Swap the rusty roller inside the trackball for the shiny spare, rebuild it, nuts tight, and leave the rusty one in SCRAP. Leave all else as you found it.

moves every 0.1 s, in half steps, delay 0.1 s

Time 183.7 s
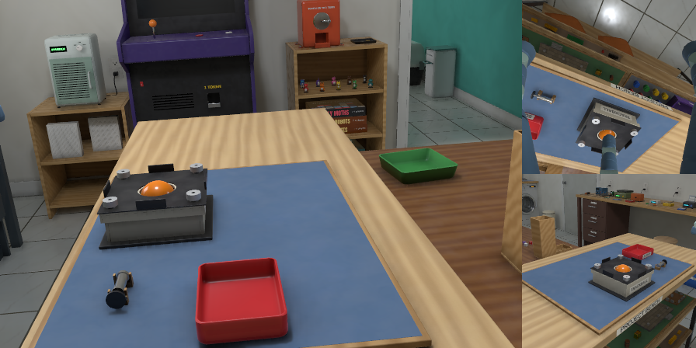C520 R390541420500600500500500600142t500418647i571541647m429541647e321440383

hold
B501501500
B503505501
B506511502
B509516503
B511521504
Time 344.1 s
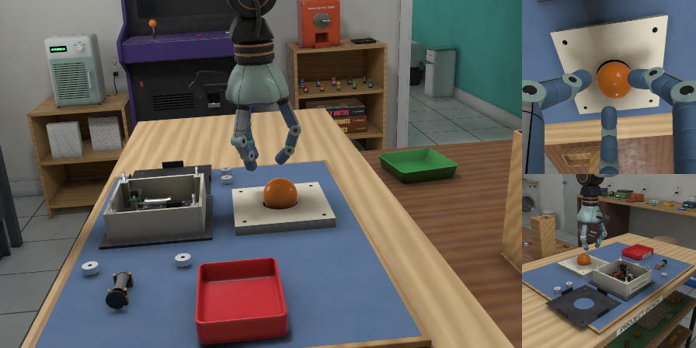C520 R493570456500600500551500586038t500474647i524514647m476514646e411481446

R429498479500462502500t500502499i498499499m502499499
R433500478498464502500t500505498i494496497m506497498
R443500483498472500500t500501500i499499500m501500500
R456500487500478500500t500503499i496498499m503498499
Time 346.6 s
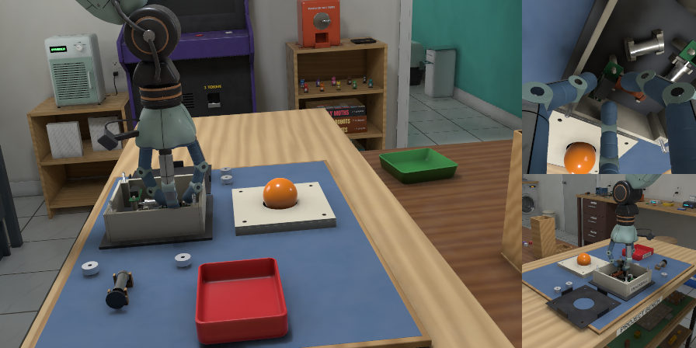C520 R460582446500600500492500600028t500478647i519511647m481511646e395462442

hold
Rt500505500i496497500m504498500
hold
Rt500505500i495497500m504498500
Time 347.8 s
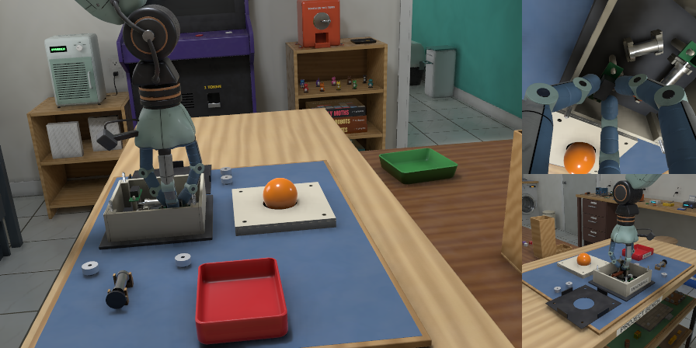C520 R460582446500600500492500600014t500482647i511507646m489508646e395462442

R500484500t500506498i498496499
R502468500i498495499m501496499
R507452491
R518446482
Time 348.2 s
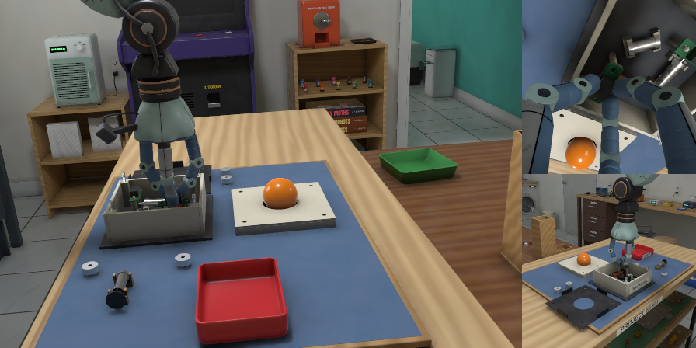C520 R460578446500600500492500600012t500482647i509507646m490507645e393460441

R530458468
R542478452t500507497i496496497m503497498
R551492441
R558500434
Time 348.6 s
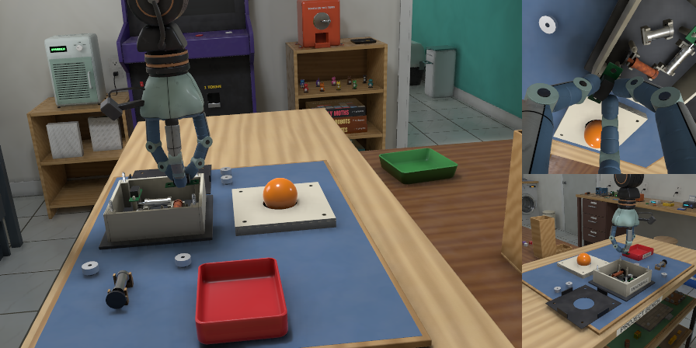C520 R466569440500600500492500600012t500482647i509507646m490507645e393460439

R562514432
R560528434
R542552452
R523572475
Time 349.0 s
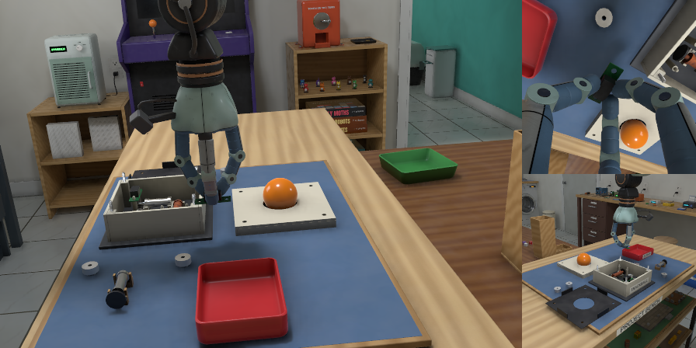C520 R479572425500600500492500600011t500482647i508507645m491507645e403470432

R509572491
R502560498
R498546500
R500532500500500500500
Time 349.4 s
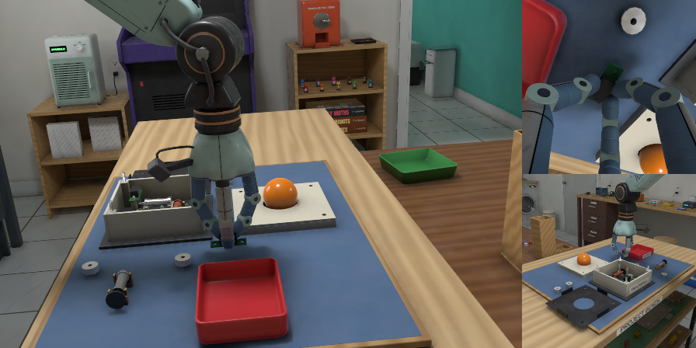C520 R482587421500600500492500600011t500482647i508507645m491507645e409478430

R500516500i498495498m502496498
hold
hold
Rt500505498i499496499m502497499
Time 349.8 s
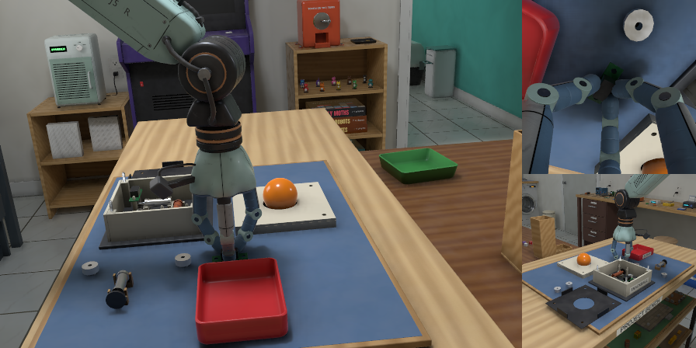C520 R482591421500600500492500600011t500482647i508507645m491507645e411480430

Rt500502500i499499500m501499500
Rt500499500i501501500m499501500
Rt500497500i503502500m497502500
Rt500495499i505502500m495502500
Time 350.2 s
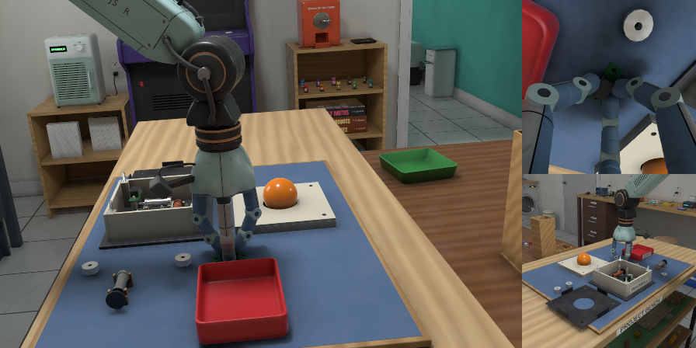C520 R482591421500600500492500600012t500481648i509507645m490508645e411480430

Rt500495499i509504501m493503501
Rt500499499i508503501m493502501
hold
Rm497501501
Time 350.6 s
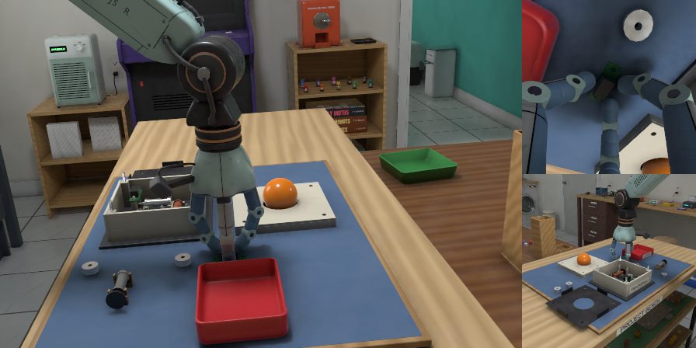C520 R482591421500600500492500600025t500476647i516511646m484510646e411480430

hold
Ri501500500
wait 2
R500478500500512500500t500501500i499499500m502499500
R500454500502528498500t500504499i494496498m506496498
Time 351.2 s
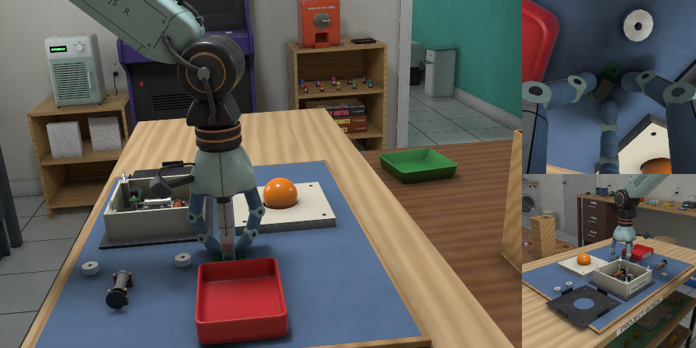C520 R482590421500600500493500600028t500477646i519511646m481511647e411480430

R498442502506558497500t500501500i499499500m501499500
R495440505510586497500t500504499i496497498m505497498
R490442513512598498500t500500501i500500501m501500500
R485446524514602500500t500503499i496498498m505497498
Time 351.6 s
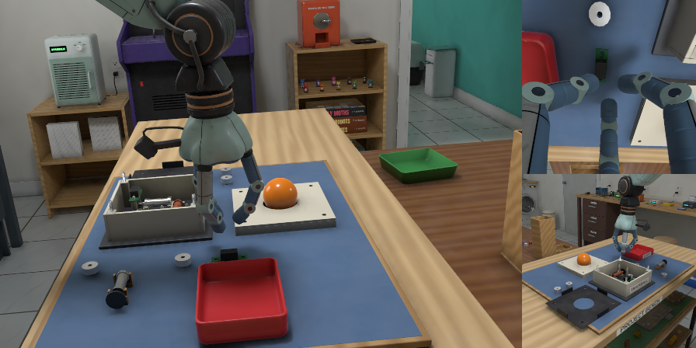C520 R482578422503600504543495590020t500481646i515509645m485508645e406473430

R476462535514600502500t500500501i500500501m500500501
R470474546517602504500i502501501m497502501
R464488551519602506500m496502502
R464496551519600506500
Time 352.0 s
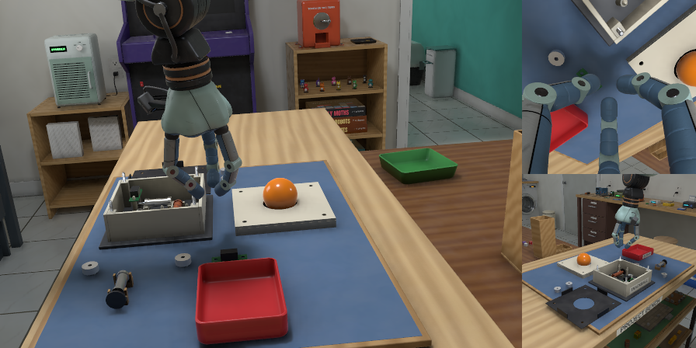C520 R476570431508599511593489534020t500481647i516509646m485509646e398465432

R464500551519600508500
R464500551522598511500
R466500549522594511500
R469500544520586512500
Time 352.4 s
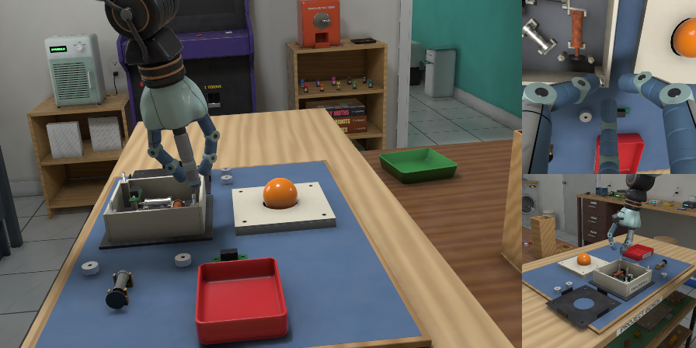C520 R468570443513598518591495460022t500481647i517510646m484509647e391458435

R473502542520578512500
R475504537520572512500
R474508536520568512500
R476512533520566512500
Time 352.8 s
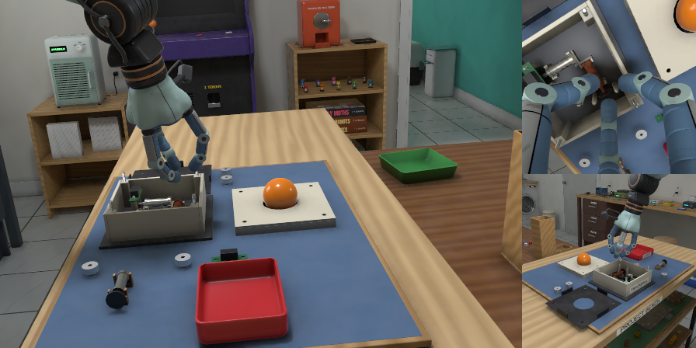C520 R462571452517596523554510416022t500481647i517510646m484509647e386455438

R483520526518560512500
R488524516516550512500
R495516507509530507500
hold
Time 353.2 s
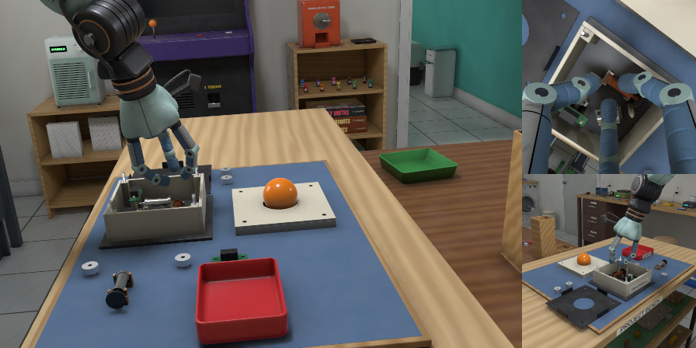C520 R459575457519594527514524404022t500481647i517510646m484509647e385454439

hold
R498520500
R498540500502500502500
R498546500
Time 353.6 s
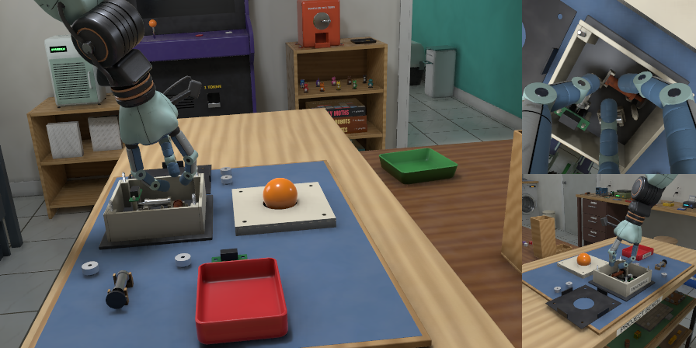C520 R459578457520594527513525404022t500481647i517510646m484509647e386455439

R500544498
R498538498
R498528500
R500514500
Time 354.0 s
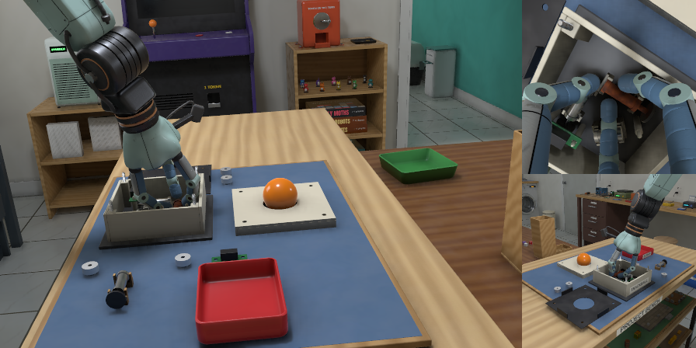C520 R458587457519594527512525404022t500481647i517510646m484509647e392459439

R500504500
hold
hold
Rt500505500i496498500m505497500
hold
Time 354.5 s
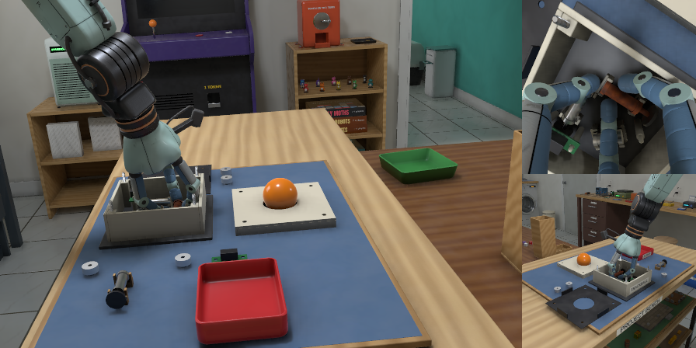C520 R458588457519594527512525404022t500481647i517510646m484509647e393460439

Rt500505500i496498500m505497500
Rt500505500i496498500m505497500
Rt500505498i495497498m506497497
Rt500512493i485491490m516491489
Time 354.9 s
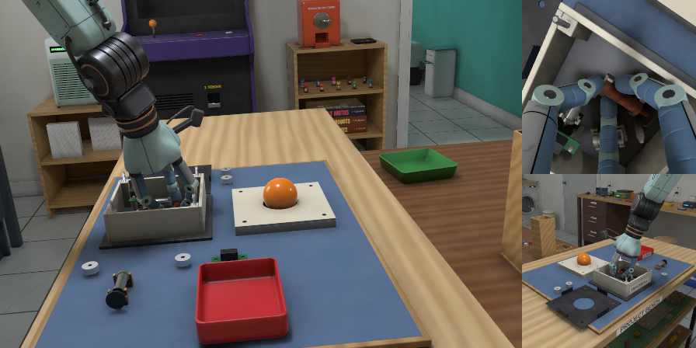C520 R458588457519594527512525404013t500486647i514508647m488507648e393460439

Rt500518488i476486482m525486481
Rt500519488i474487481m526486480
R500498500i475489483m525487481
R502486500
